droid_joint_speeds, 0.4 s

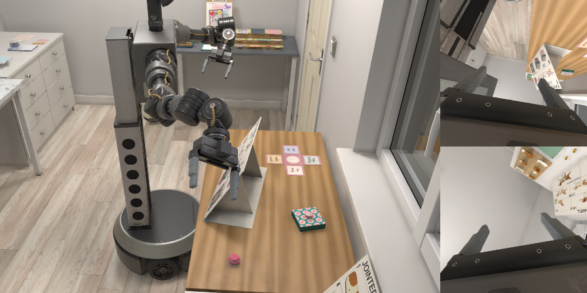R joints 59 90 -12 41 -38 -63 37, 214 -1059 1236, -11 -85 -51, 81 21 -54, 110. L joints 68 38 -49 135 -73 27 80, 315 77 1069, -39 -68 -63, 90 -43 -9, 110. Torso joints 743. Camera 149 -1856 1855, 8 84 -53, 100 -10 0

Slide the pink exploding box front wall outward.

[0.00, 0.00, 0.01, 0.00, 0.01, -0.01, -0.02, 0.00, 0.30, -0.16, -0.53, 0.04, 0.00, -0.09, -0.19, 0.00, -0.002]
